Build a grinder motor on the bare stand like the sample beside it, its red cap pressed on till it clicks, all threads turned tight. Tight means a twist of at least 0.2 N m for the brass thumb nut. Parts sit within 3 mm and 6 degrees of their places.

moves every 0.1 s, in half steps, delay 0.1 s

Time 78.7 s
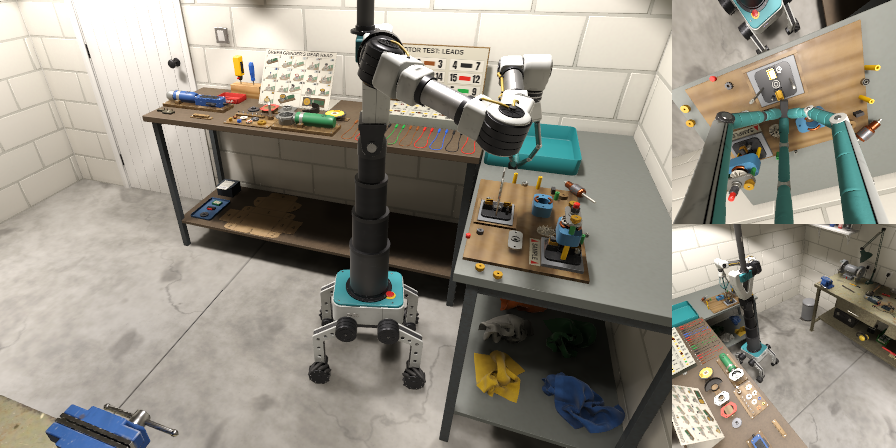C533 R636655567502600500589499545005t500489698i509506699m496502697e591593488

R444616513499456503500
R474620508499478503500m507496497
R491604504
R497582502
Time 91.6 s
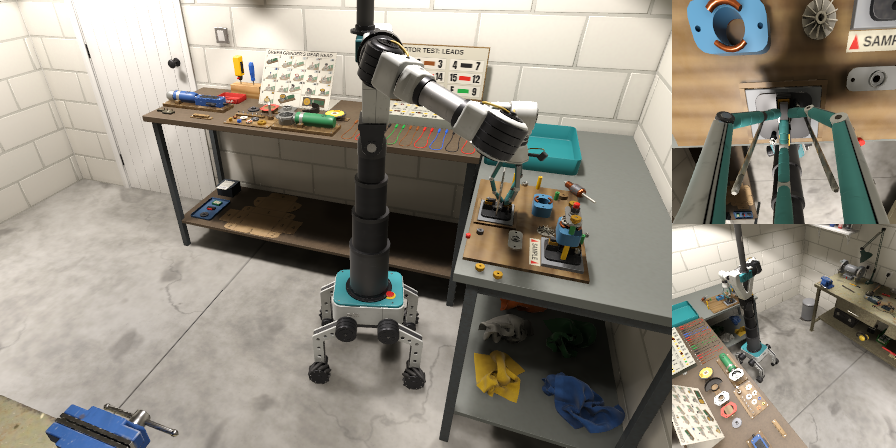C533 R637685565500600500419500442008t500489698i510506698m492504698e590595489

R498492501t500499500i501500500m499501500
R498478501t500498500i502500500m498501500
R498466501t500498500i502501500m498501500
R498468504t500496500i503502500m496502500
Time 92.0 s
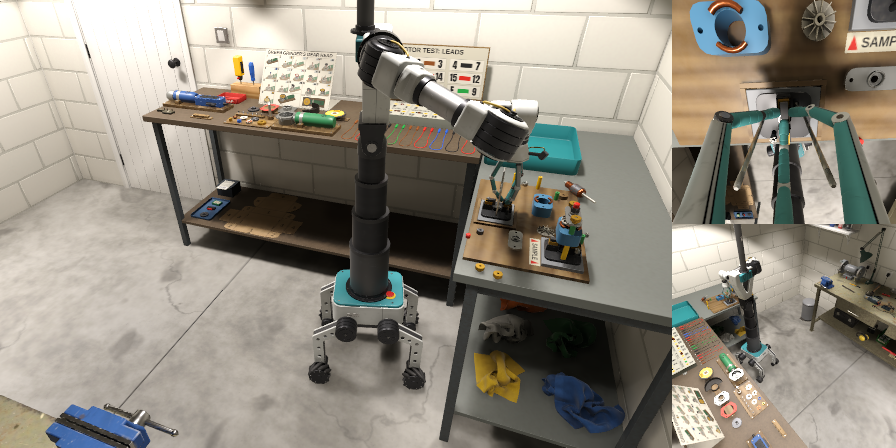C533 R637682565500600500419500442013t500486699i513507699m491505698e590594488

hold
Rm495503500
Rt500498501m496502501
Ri501500501m497502501
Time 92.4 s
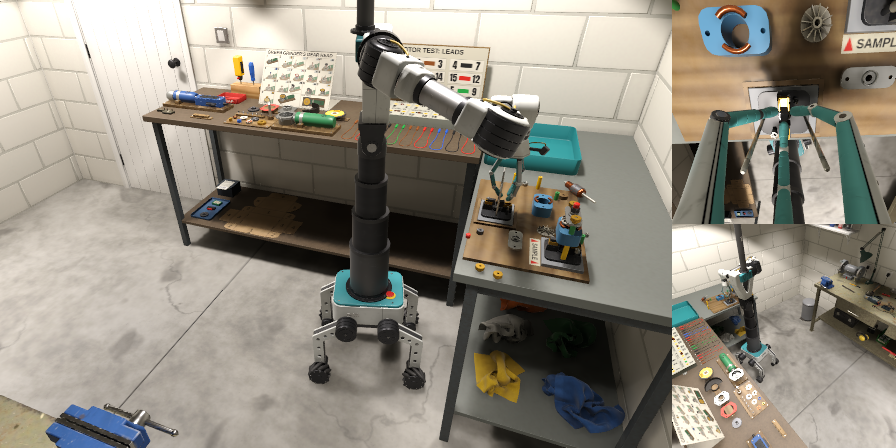C533 R637680565500600500419500442021t500483699i515509699m485508699e590593488

hold
R498486501t500494500i506503500m494503500
R498466501i505503500
R498434501m496503500
R498402504
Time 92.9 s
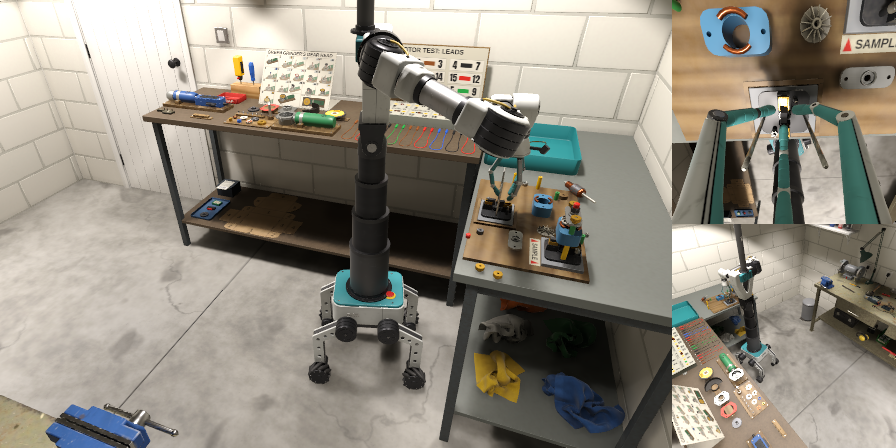C533 R637677565500600500419500442034t500476700i520512699m479511699e590591487

R502382511e509442496
R510374527500502500500e525434510
R527392556500504500500
R548426593498506501500
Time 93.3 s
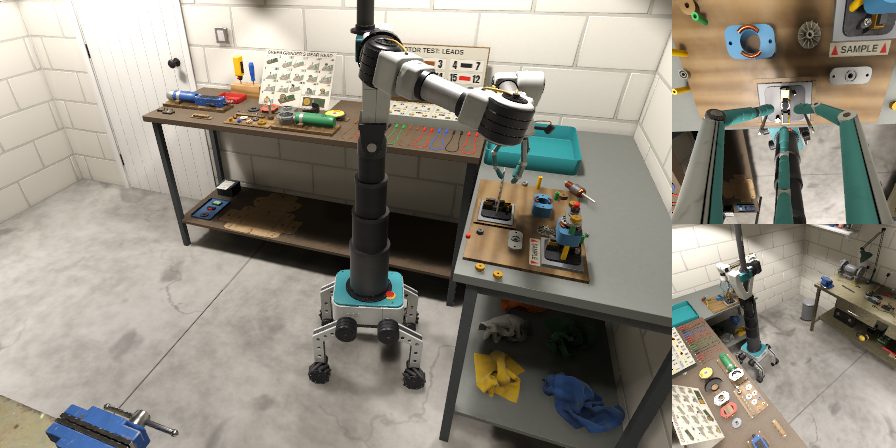C533 R638658567501600500418501442035t500476700i521512700m479512699e594581489

R565476622498508501500
R575532640498510501500
R575578644500510500500
R574608643500510500500
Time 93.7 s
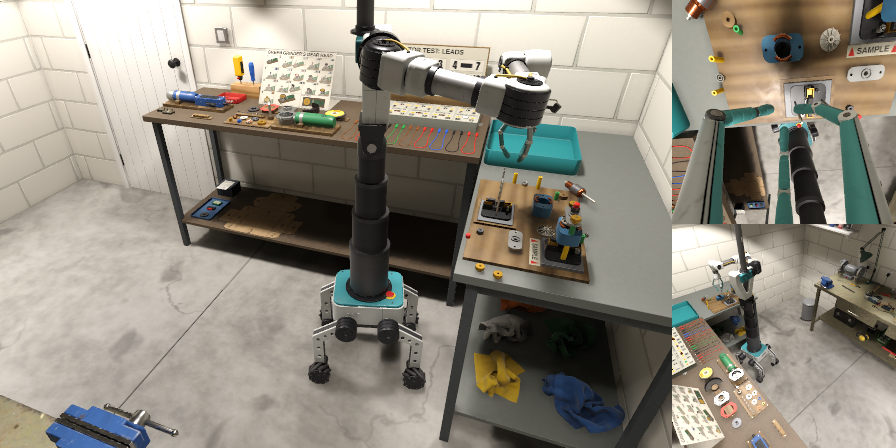C533 R649655587499600500416499446035t500476700i521512700m479512699e610583509

R576622642502510499500
R576628642501510497500
R570616629502508496500e534558643
R556594607499506496500
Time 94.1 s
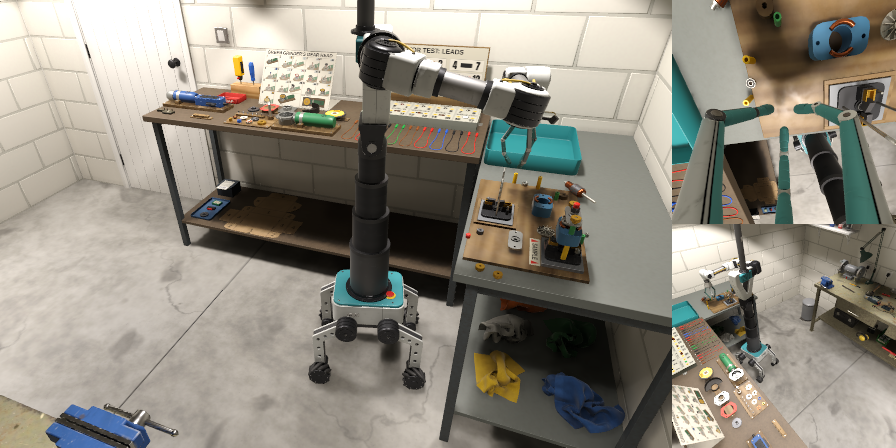C533 R662676611498600500413498451035t500476700i521512700m479512699e619595535

R538562573
R518534538501502497500
hold
R501502502
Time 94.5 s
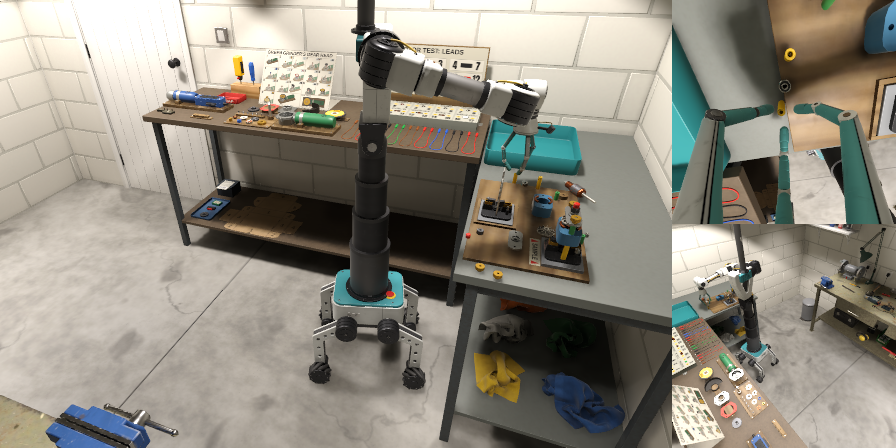C533 R668686624499600499412499453035t500476700i521512700m479512699e621598547

hold
hold
R498512501t500503500i498499500m502498500
R498526501t500509500i493496500m507496500
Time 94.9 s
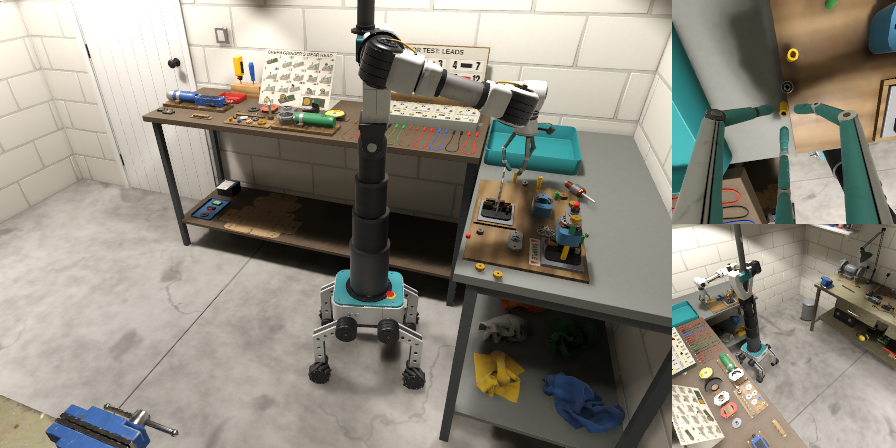C533 R668686624499600500412499453035t500476700i521512700m479512699e620599546

R498538501t500512500i490494500m510494500
R499538503t500511500i489494500m510494500
R499526503t500504499i495497499m504497499
Rt500508497i491495496m509495496
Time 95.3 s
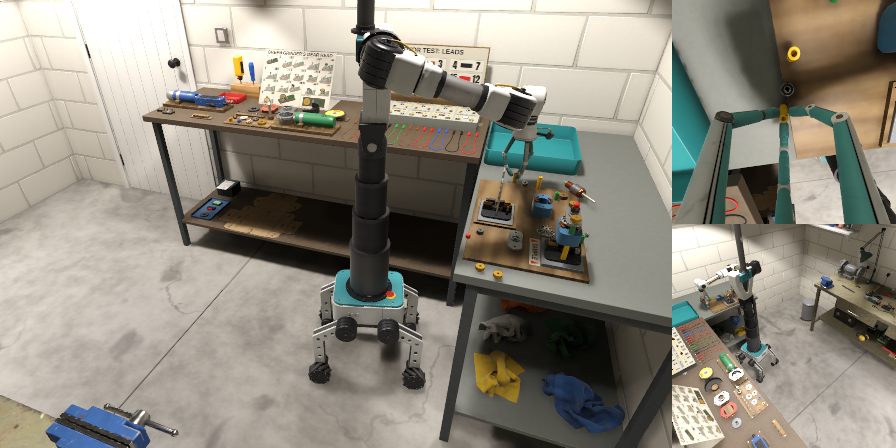C533 R668692623499600500412499453011t500489700i510506700m489506700e620602548

Rt500511496i487493494m514492494
hold
Rt500509497
hold
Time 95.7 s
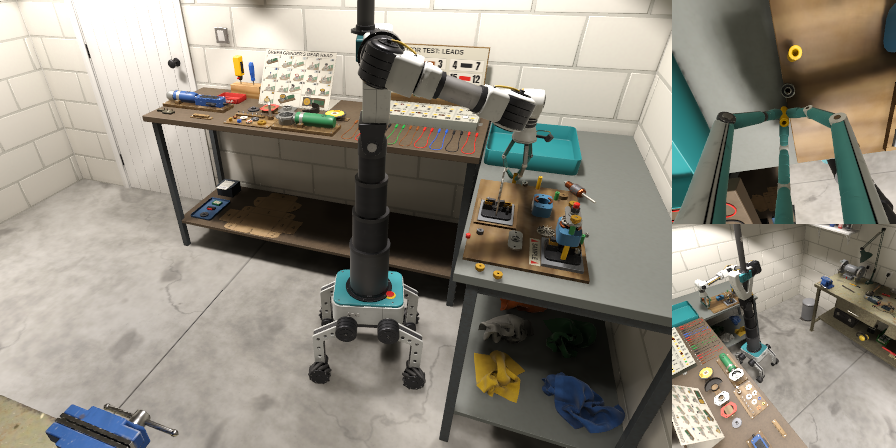C533 R668693624499600500412499453008t500491698i509505698m490506699e620602548

hold
R499496503
R499480503
R497458499
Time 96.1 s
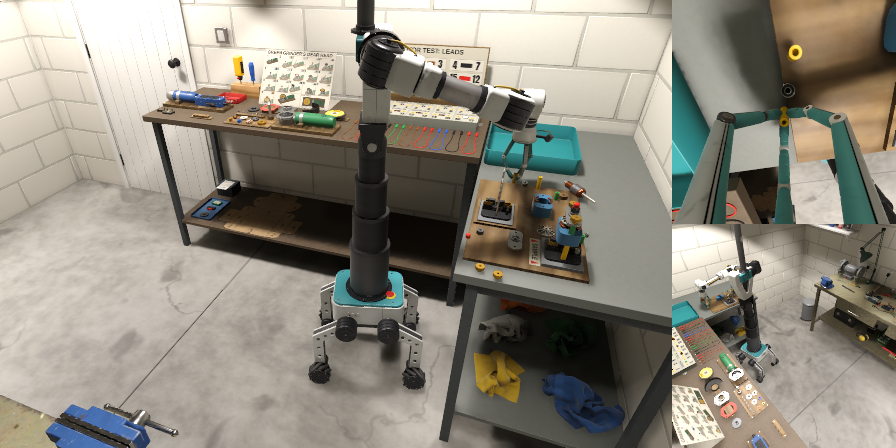C533 R668693624499600500412499453008t500491698i509505698m490506699e620602548

R486424483
R471398459
R453382424
R435376397
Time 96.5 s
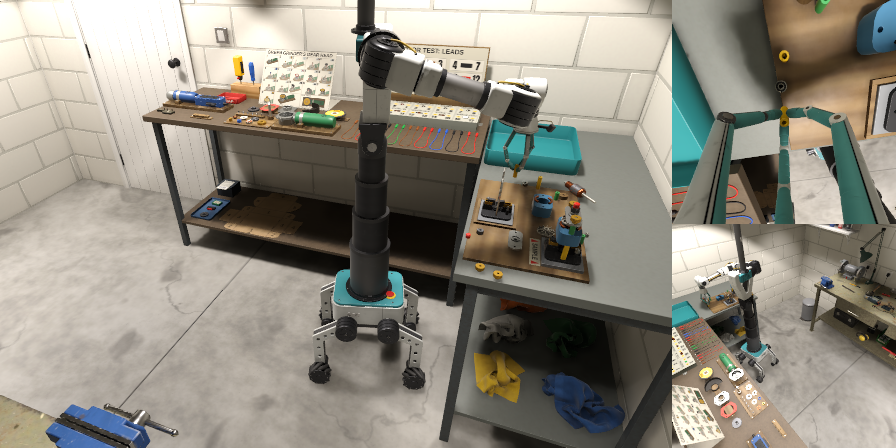C533 R665678618500600500412500453008t500491698i509505698m490506699e620595538

R423376378500500500500i488495496m513491495e463436355
R418376374e452430357
R417380373
R417388373
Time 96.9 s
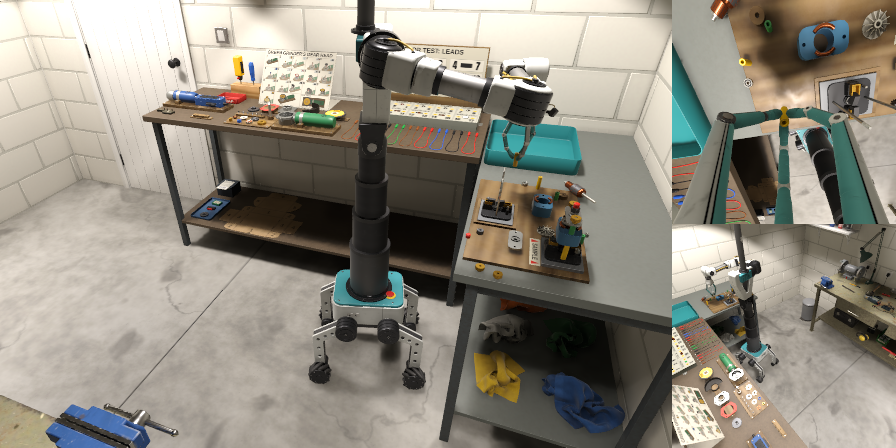C533 R652658596501600501412502453008t500491698i509505699m489506699e612584513

R417414373
R417444373
R418478374m515492494
R420498378
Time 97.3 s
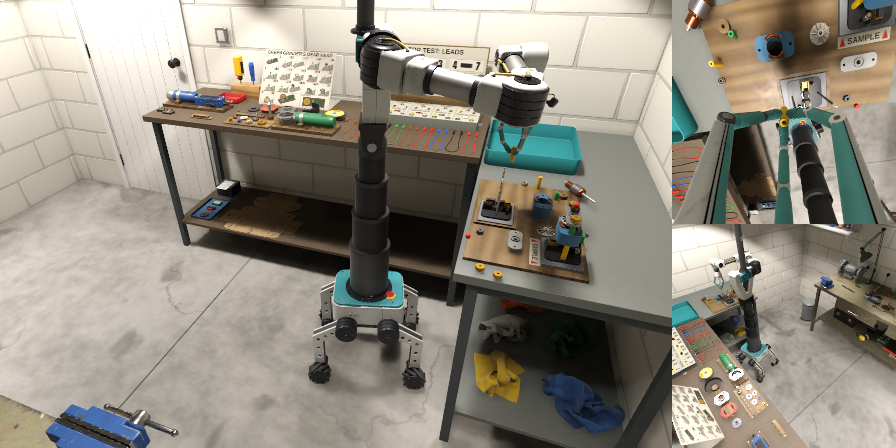C533 R640647577501600501412501453008t500491698i509505699m489506699e602579497

R431516397
R446522421
R467518457
R486510483
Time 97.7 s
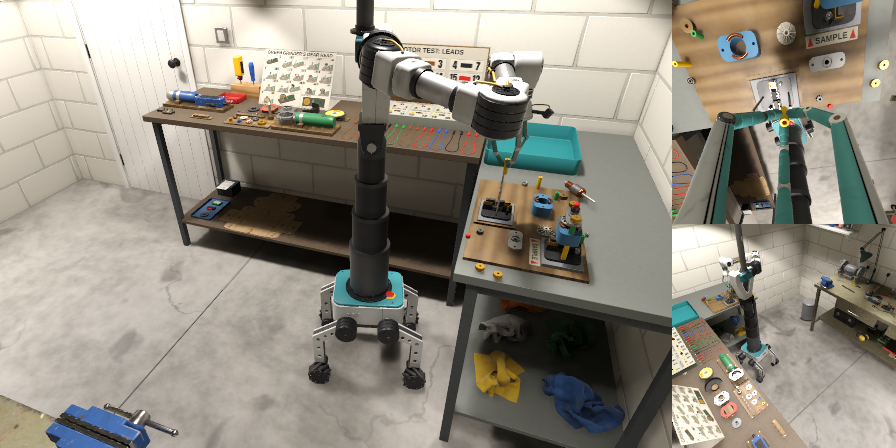C533 R629649558500600501412501453008t500491698i509505699m490506699e583579479

hold
R499498503498500501500
hold
hold
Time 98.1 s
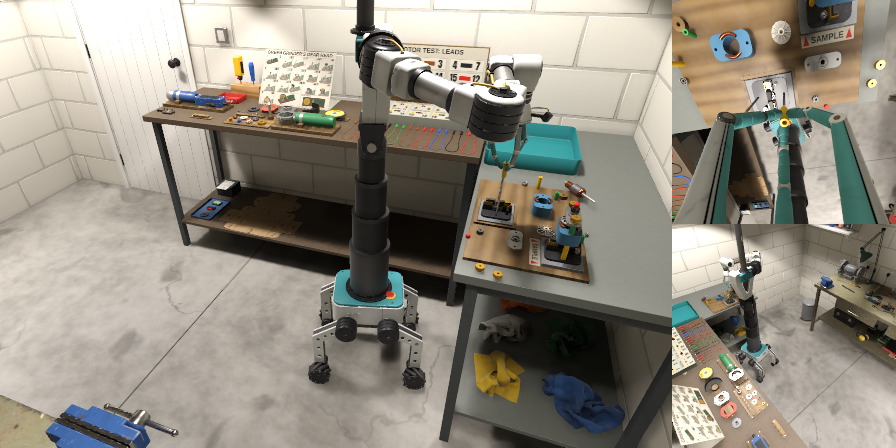C533 R629650558500600500412500453008t500491698i509505699m490506699e582579479

R498508504
R499516503
R497516502
hold
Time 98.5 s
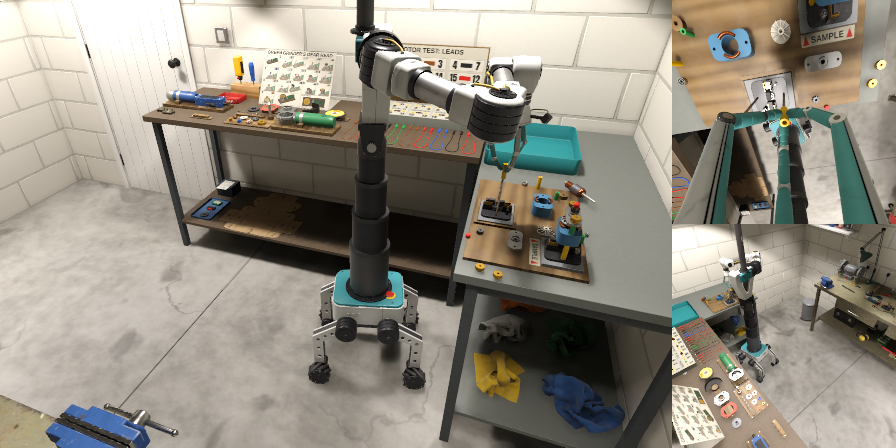C533 R629652558500600500412500453008t500491698i509505699m490506699e582580479

hold
hold
R499518503e491504494
R499540503e492512495
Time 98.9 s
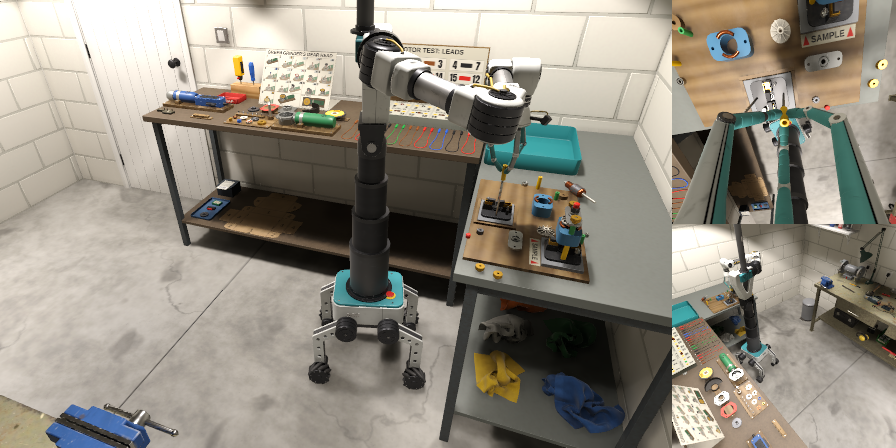C533 R629653558500600500412500453008t500491698i509505699m490506699e582581479

R499568503
R499586503
R497604502t499508498i488496496
R497612502
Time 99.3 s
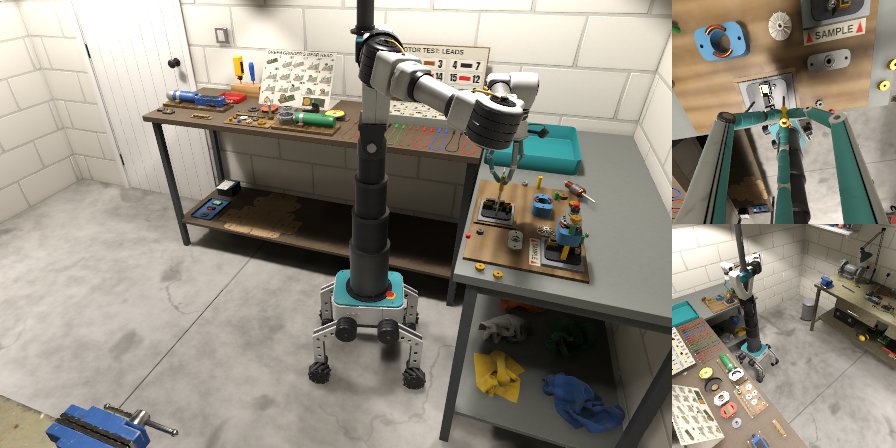C533 R629667558499600500412499453008t500491699i509505699m490506699e582586480

R497604502
R497588502
R497564502
R497542502
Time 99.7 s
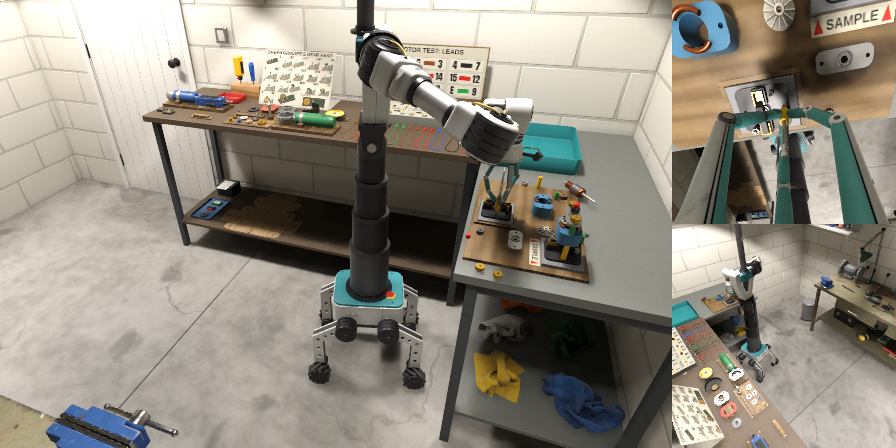C533 R629683558499600500412499453008t500490699i509506699m490506699e581594482

R497522502
hold
hold
hold
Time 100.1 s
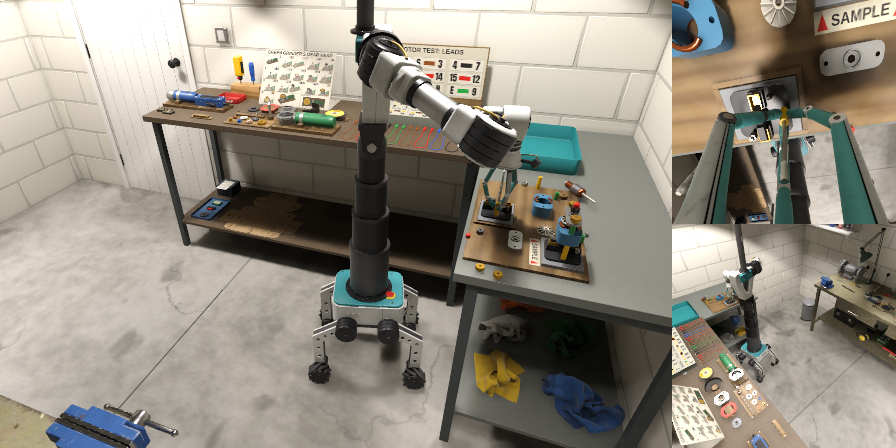C533 R629685558500600500412500453008t500490699i509506699m490506699e581596482

Rt500504498i494498498m507496497
R497498502t500499500i500500501m500500501
Ri501501500m499500500
R499492503t500499500i501501500m499501500
R499478503t500498500i502501499m498501499
R499456503t500498500i502502500m498502500
R498426501t500494500i505503500m495503500
R498400501500502500500m497502500
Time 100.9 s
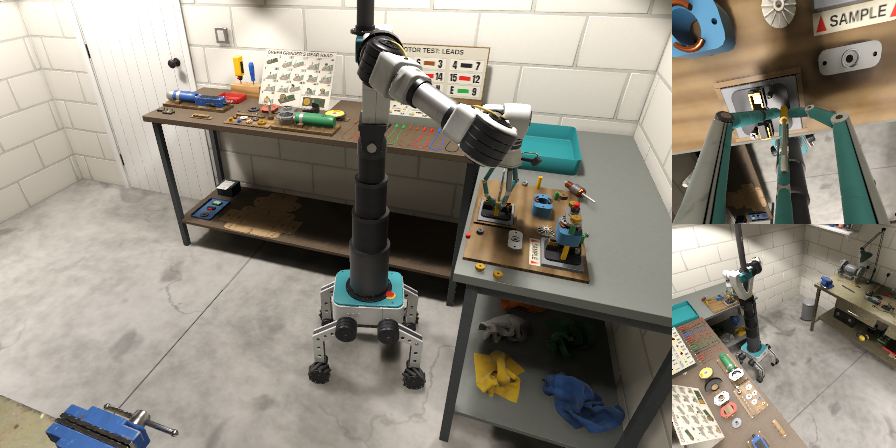C533 R629682558500600500412500453015t500487699i512507699m487508699e581593481

R499382503500508500500t500496500m498501500e497444485
R501376504501520502500e503438491
R502380506501546509500i501500500
R503394508502574513500
